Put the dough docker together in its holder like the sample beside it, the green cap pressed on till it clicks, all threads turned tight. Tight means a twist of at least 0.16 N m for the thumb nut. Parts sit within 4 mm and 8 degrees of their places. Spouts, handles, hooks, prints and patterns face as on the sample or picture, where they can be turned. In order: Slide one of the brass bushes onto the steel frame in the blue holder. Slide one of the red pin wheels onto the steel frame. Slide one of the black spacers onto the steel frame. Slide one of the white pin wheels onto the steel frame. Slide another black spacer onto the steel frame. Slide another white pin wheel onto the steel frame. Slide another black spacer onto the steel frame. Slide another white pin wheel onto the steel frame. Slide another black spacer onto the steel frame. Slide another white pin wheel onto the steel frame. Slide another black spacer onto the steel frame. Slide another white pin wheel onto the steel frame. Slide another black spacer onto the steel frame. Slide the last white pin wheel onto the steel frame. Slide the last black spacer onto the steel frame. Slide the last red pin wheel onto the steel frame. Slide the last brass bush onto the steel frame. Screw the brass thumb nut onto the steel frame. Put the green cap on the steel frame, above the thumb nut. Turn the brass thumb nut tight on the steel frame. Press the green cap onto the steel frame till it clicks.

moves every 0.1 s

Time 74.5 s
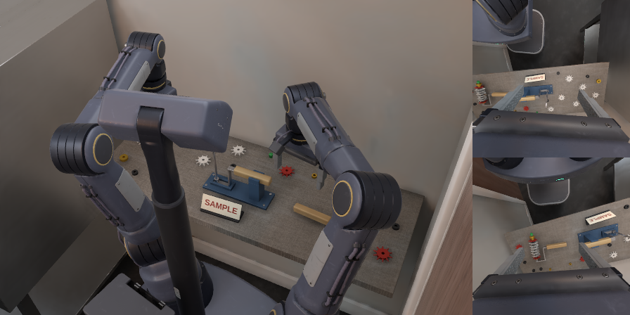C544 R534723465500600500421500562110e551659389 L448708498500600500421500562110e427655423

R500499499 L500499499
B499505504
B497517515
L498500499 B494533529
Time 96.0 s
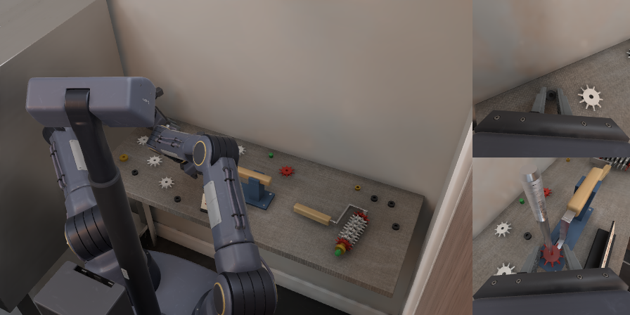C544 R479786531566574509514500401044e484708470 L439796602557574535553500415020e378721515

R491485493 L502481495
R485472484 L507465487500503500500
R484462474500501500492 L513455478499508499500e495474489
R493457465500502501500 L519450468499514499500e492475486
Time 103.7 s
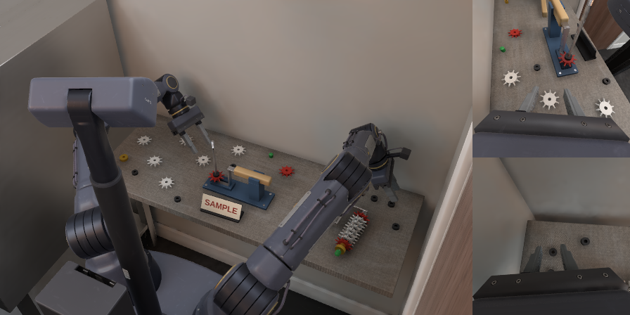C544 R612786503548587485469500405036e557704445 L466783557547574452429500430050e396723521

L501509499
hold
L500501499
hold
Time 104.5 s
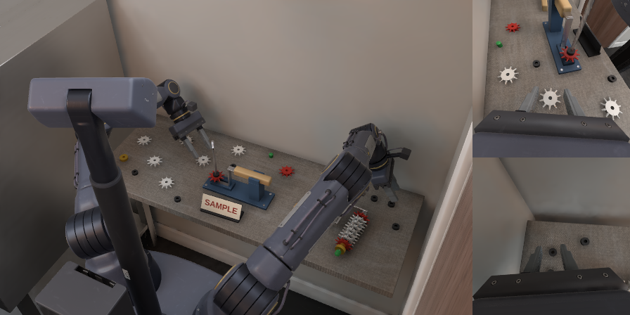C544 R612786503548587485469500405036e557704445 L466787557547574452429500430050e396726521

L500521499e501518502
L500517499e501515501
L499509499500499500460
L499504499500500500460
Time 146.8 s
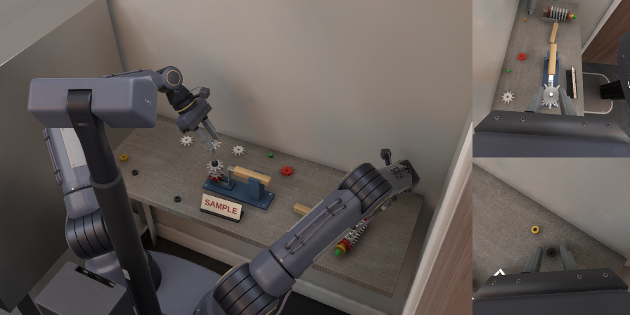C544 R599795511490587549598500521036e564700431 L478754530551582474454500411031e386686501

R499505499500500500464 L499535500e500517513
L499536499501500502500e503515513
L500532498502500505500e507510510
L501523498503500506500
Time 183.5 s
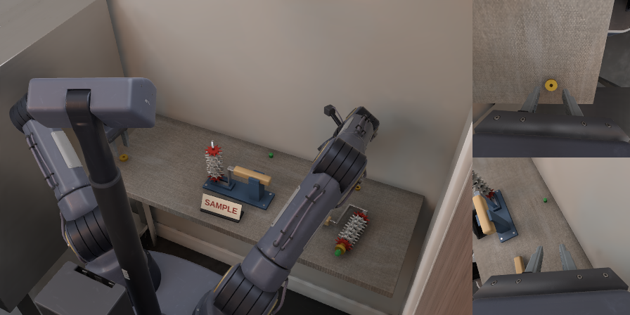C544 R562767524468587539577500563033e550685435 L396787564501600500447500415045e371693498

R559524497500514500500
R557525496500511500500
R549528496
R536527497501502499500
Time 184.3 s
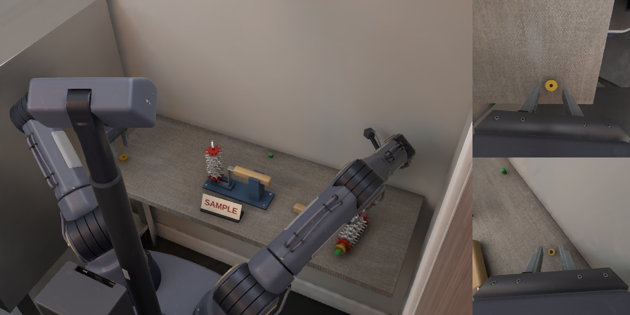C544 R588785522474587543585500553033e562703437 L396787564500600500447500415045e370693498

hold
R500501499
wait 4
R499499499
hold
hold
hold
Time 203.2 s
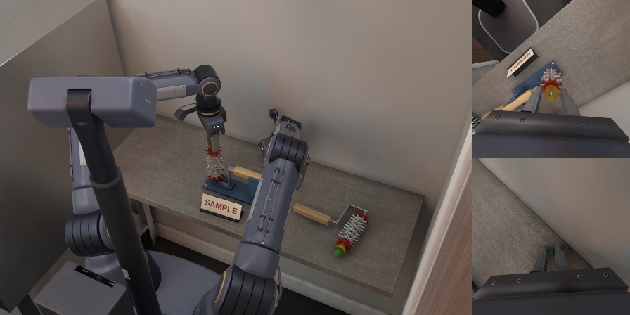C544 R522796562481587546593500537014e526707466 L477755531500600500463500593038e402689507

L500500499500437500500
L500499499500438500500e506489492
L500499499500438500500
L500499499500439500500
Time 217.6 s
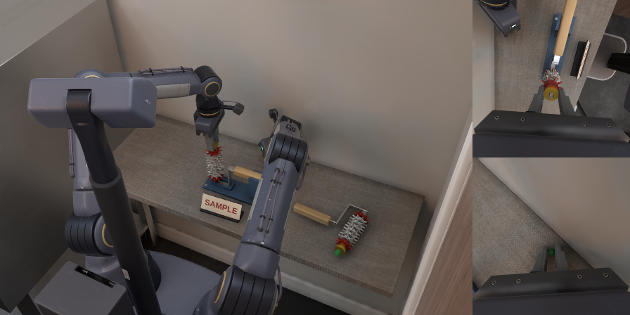C544 R522796562481587546593500537014e526707466 L477755531500600500467500406027e409676497

L500499498500503500500
L500500498500517500500
L500500499500533500500e496508508
L500500499500548500500
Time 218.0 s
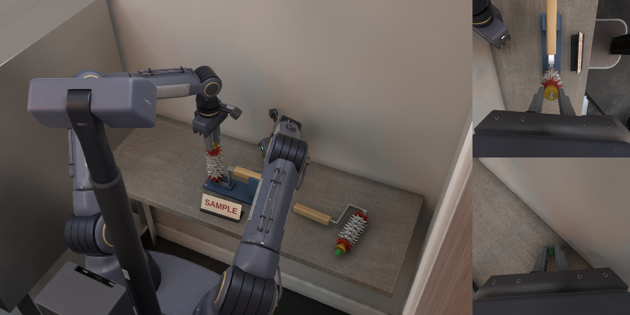C544 R522796562481587546593500537014e526707466 L477755531500600500439500421027e408677498

L500500499500558500500
L500500499500561500500e494513512
L500500499500563500500
L500500499500561500500
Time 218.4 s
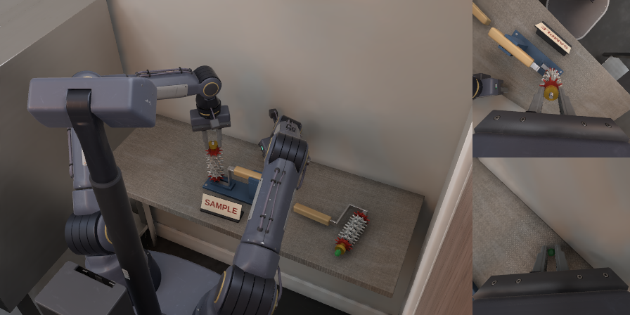C544 R522796562481587546593500537014e526707466 L477756531500600500400500497027e405682502

L500500498500562500500e495514511
L500500498500562500500
L500500499500562500500e496516512
L500500499500562500500
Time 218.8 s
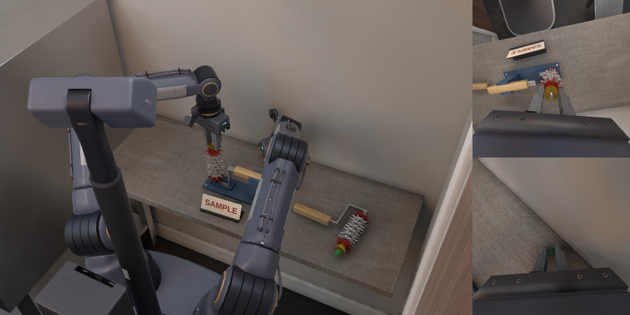C544 R522796562481587546593500537014e526707466 L477756531500600500427500568027e403687506

L500500499500562500500e497516511
L500500499501563500500
L500500499501563500500e497516510
L500500499500563500500
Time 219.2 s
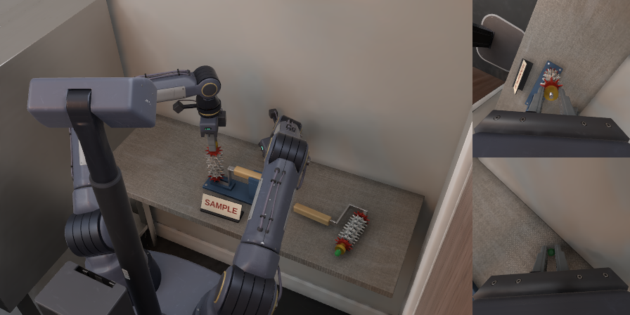C544 R522796562481587546593500537014e526707466 L477756531500600500506500600027e402692510

L500500499500564500500e498517510
L500500498500562500500
L500500498501562500500e499516508
L500500498500562500500
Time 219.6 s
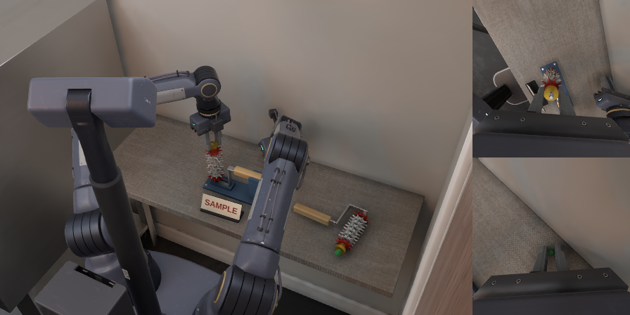C544 R522796562481587546593500537014e526707466 L477756531500600500582500558027e401698513

L500500499500563500500e500517508
L500500499500562500500
L500500498500561500500e501515507
L500500498500563500500
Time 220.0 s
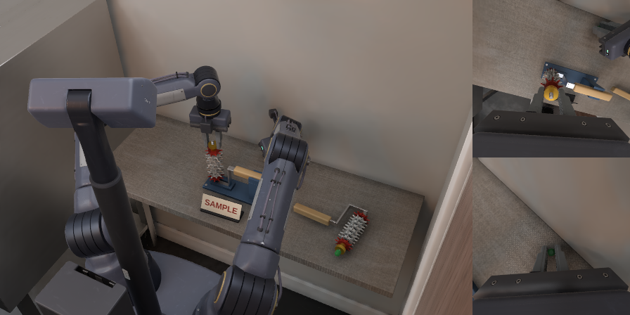C544 R522796562481587546593500537014e526707466 L477756531500600500596500473027e401704516

L500500499500562500500e501516507
L501500499500556500500
L501500499500544500511
L500500498500526500500
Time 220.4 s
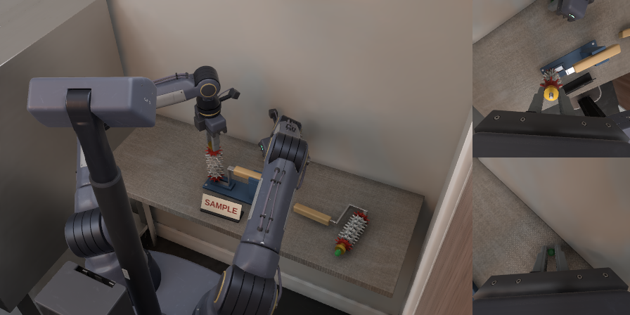C544 R522796562481587546593500537014e526706466 L477756531500600500550500413027e401709518

hold
hold
hold
hold
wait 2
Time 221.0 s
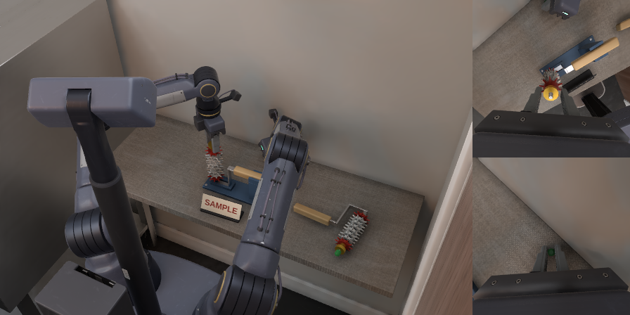C544 R522796562481587546593500537014e526707466 L477756531500600500542500409038e401709518

L501499499500487500500
L501499499500472500500e501498499
L500498499500456500500
L500498499500445500500e500490496
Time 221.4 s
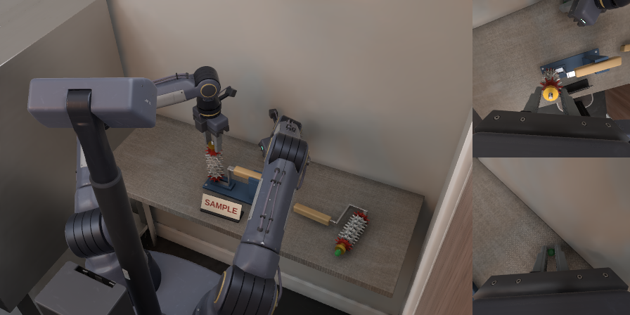C544 R522796562481587546593500537014e526707466 L477756531500600500571500430038e401707517

L500499499500440500500
L500500499500438500500e501489496
L500499499500438500500
L500499498500438500500e501489495
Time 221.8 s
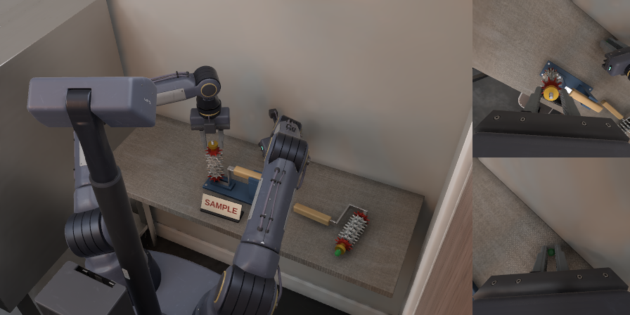C544 R522796562481587546593500537014e526706466 L477756531500600500600500499038e401702515

L500499499501438500500
L500499499500439500500e503488494
L500499499500438500500
L500499499500438500500e503489494
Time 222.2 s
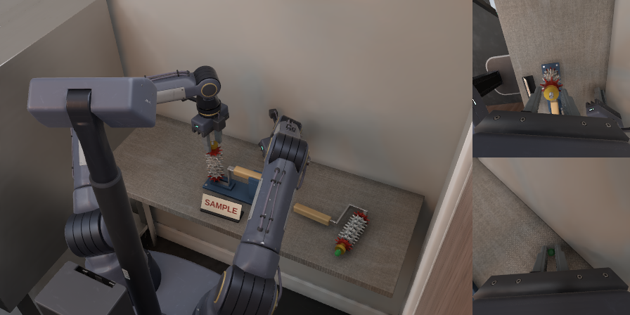C544 R522796562481587546593500537014e526707466 L477756531500600500555500583038e401696512

L500499498500437500500
L500499498500441500500
L500499499500449500500e504490494
L500499499500462500462
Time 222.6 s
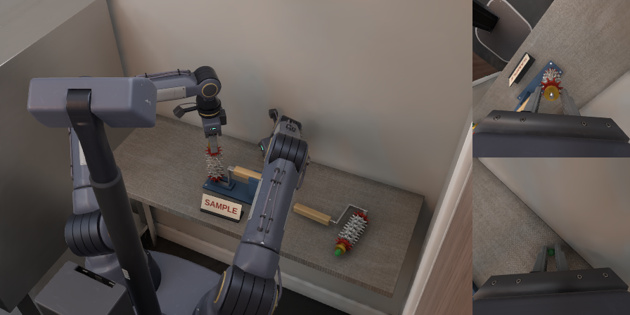C544 R522796562481587546593500537014e526707466 L477756531500600500482500598038e402690508

L500499499500479500500
L500499499
L500499499500499500500
hold
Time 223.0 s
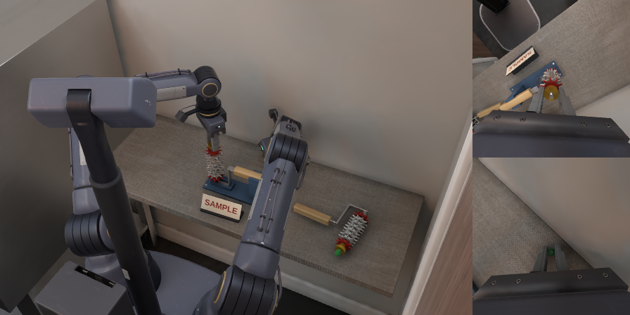C544 R522796562481587546593500537014e526707466 L477756531500600500457500590027e402689508

hold
L500500499500503500500
L500500499500518500500
L500500499500536500500e498511507
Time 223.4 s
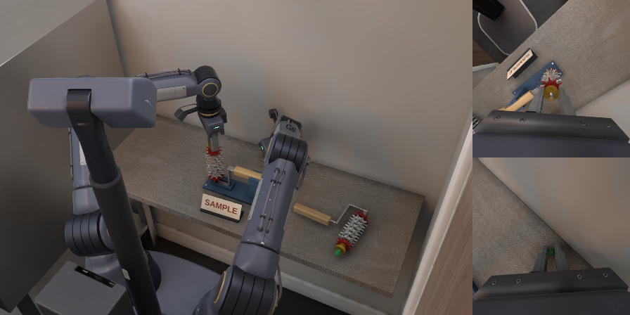C544 R522796562481587546593500537014e526707466 L477756531500600500473500596027e402690508

L500500499500550500500
L500500499500558500500e497516510
L500500498500562500500
L500500498500563500500e498516509
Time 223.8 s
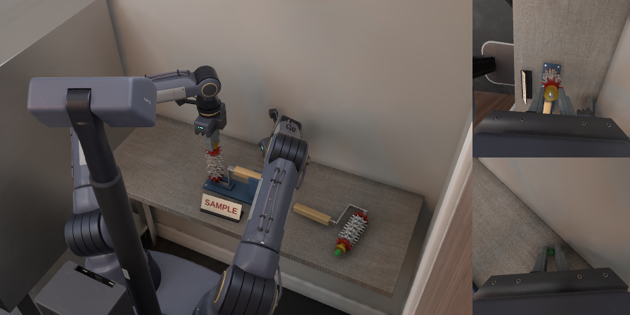C544 R522796562481587546593500537014e526706466 L477756531500600500542500591027e401695511

L500500498500562500500
L500500499500562500500e499517508
L500500499500563500500
L500500499500563500500e500517508
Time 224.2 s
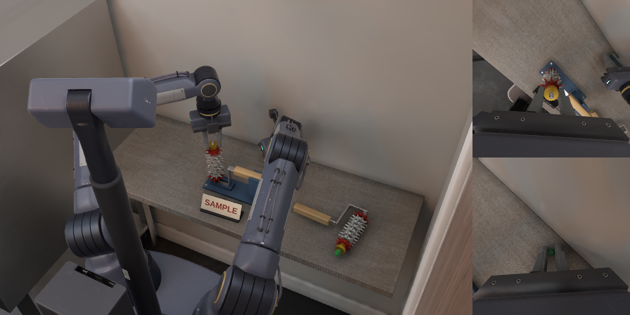C544 R522796562481587546593500537014e526707466 L477756531500600500597500523027e401701514

L500500499500562500500
L500500498500561500500e501515507
L500500498500556500500
L500500498500547500511
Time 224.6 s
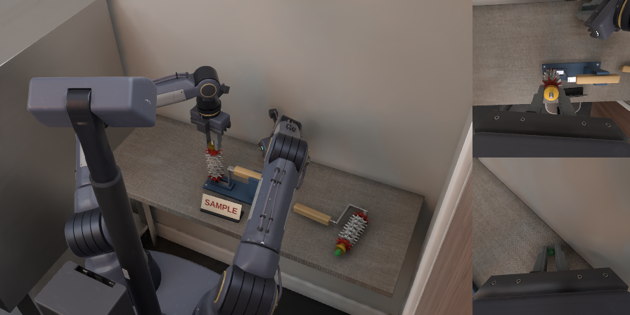C544 R522796562481587546593500537014e526706466 L477756531500600500577500437028e401706517

L500500499500529500500
L501500498500512500500
hold
hold
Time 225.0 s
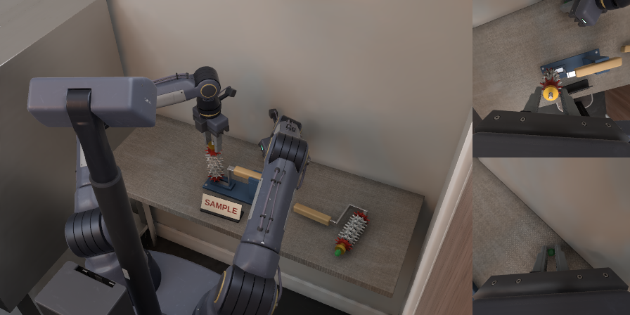C544 R522796562481587546593500537014e526706466 L477756531500600500565500424038e401707517

L500499499
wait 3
R500492498 L498492497
R498483497500499500500 L495485495500499500500e496497498
R493468493500495500500 L491484492500491500500
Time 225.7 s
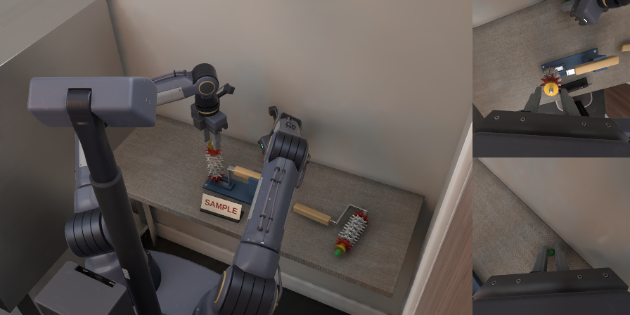C544 R521792562481587546592500538014e526704466 L476752530500600500566500425038e400706517

R487457489500489500500 L487487490500482500500
R479449483500480500500 L483490489500470500500
R472449478500473500500 L481493488500461500500e482486489
R468451475500469500500 L481495488500456500500e481485487
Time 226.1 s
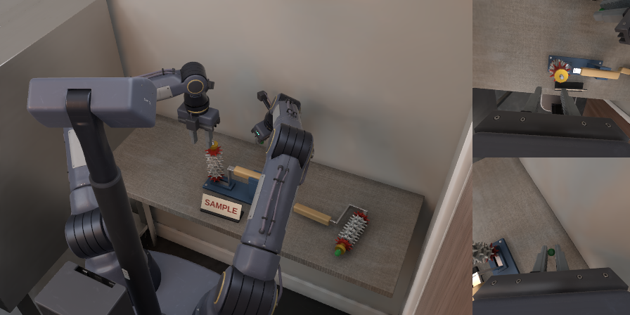C544 R513774556470587540580499560014e527694459 L470749526500600500589500455038e393701513

R466454472500467500500 L482496488500455500500e482484486
R463455469500466500500 L482497487500454500500e483482484
R462458468499467500500 L483498487500455500500e485482483
R461460467499470501500 L484499487500454500500e486481481
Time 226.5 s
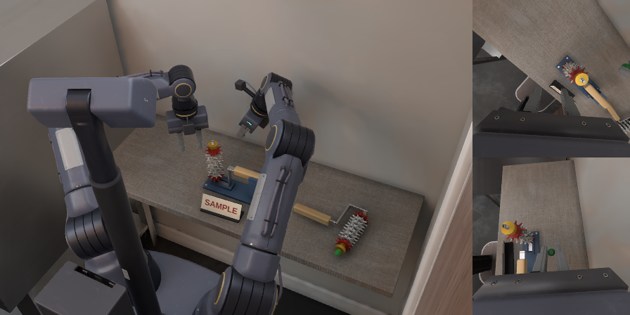C544 R496754543455587520540499592014e526687455 L461748521500600500597500526038e385693506

R461462468499474501500 L484499488500454500500e487480480
R464468469500482500500e494487492 L485499487500454500500e489479478
R469477473500490500500 L485499486500454500500e491479477
R479491480 L487499486499455500500
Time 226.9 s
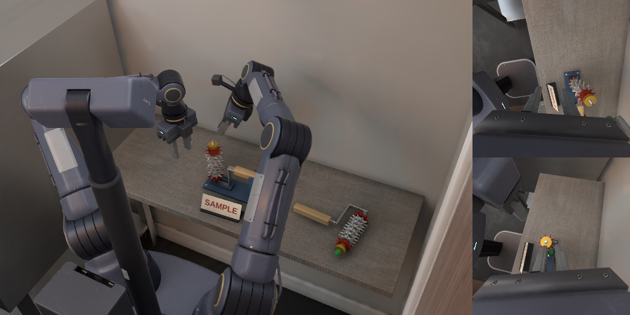C544 R483743533451587510519500598014e524681451 L455748517500600501566499575038e380684497

R486500487 L487500486499455500500
R493507493 L488500486500455500500
R498508496 L489500486500455500500e498480473
R501507498 L489500486500453500500e500481473
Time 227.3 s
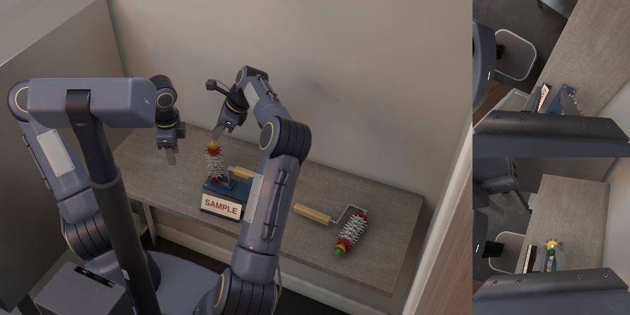C544 R479745530451587509518500598014e523679449 L449749511500600500499500600038e378675485

R501504499 L489501486500454500500e502482473
R501502499 L490501486500454500500e504481472
L491501486500455500500e506483474
L491501486499454500500e507485474
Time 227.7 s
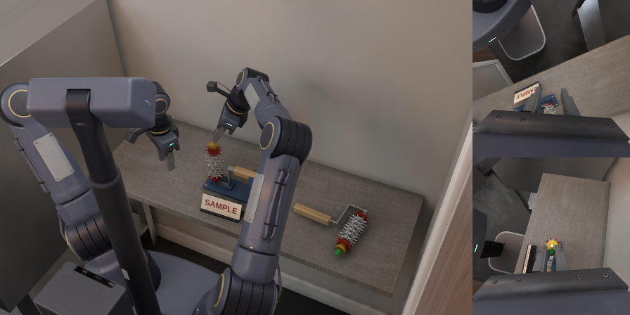C544 R479746530451587509518500598014e524680449 L445749506500600501438500578038e379667473

L492501487499455500500e507487475
L492501487500454500500e507488476
L492501487500454500500
L492502488500455500500
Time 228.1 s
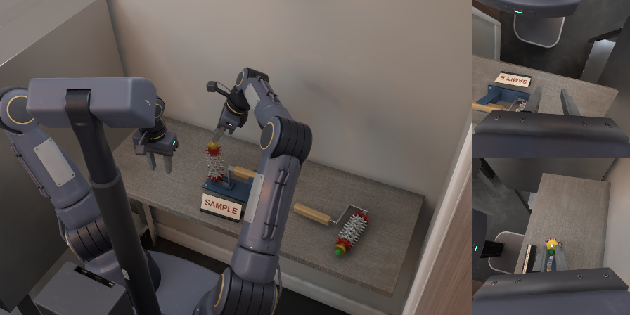C544 R479746530451587509518500598014e524680449 L441750501500600500403500523038e381661462

R500499499500499500500 L492503488500455500500
L492503489500455500500
L492503490500456500500
L491504490500457500500
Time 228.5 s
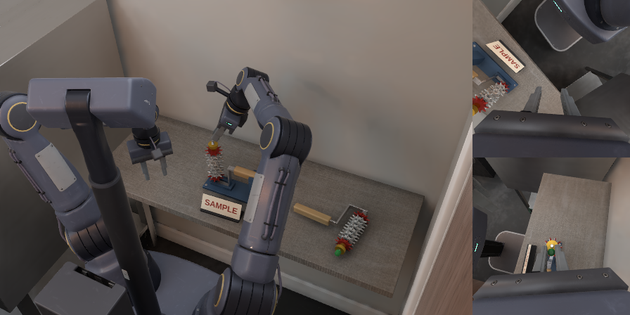C544 R479746530451587508517500598014e524680450 L438752498500600500408500460038e384658453

L491504490500459500500
L490505491500461500500
L490506491500463500500
L489507491500467500500e509497484
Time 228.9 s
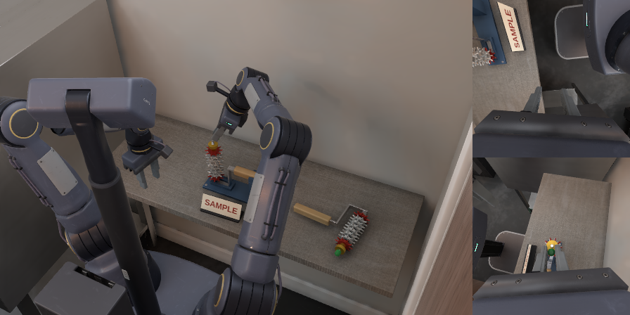C544 R479746530451587508517500598014e524680450 L434754494500600500443500418038e386656446

L489508491500472500500e510497485
L488513489500482500500
L487517488
L491516491
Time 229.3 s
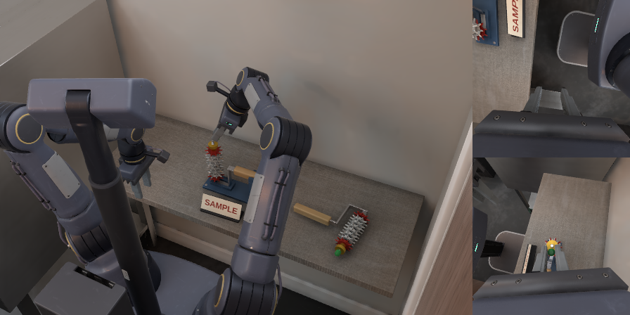C544 R479746530451587509517500598014e523680450 L428761491500600500462500408038e389655441

L496511496
L499505498
hold
hold
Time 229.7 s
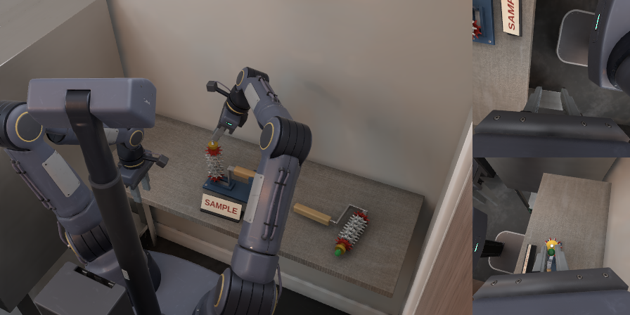C544 R479746530451587509517500598014e523680450 L428763490500600500461500408038e389656442

hold
hold
hold
L500500499
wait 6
R494502500
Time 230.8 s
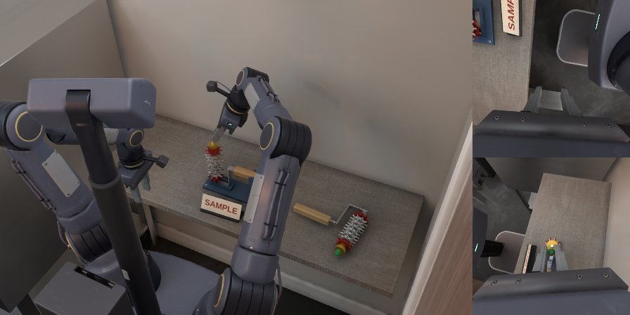C544 R479746530451587509517500598014e523680450 L428763490500600500461500408038e389656442

R489504501
R490504501
R496503500
R499504499 L501499499
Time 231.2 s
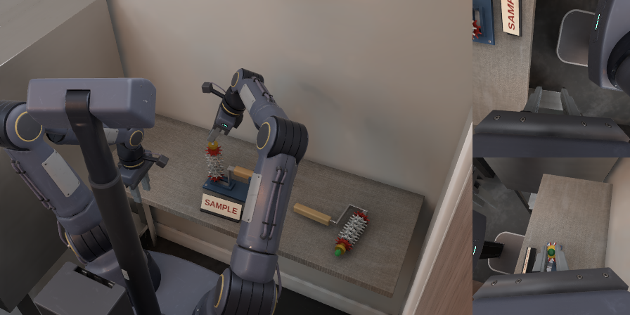C544 R476747531451587508517500598014e522681451 L428763490500600500461500408038e389656442

R500507499
R500507499
R500505499
R500502499
